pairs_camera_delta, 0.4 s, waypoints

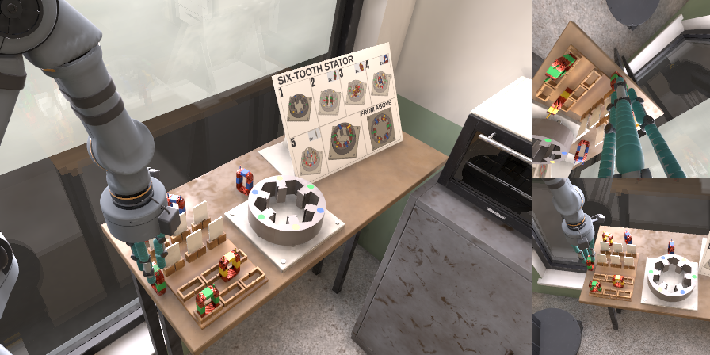R -220 172 755, -5 73 68, -76 41 -50, 25. Base. Camera 727, 6 -74 -67

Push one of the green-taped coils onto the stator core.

position x=+20 y=-84 z=-63 rotation rx=-0.2 ry=-0.1 rz=+0.0 grip=-10 | base forward=+0 left=+0 turn_left=+0.0
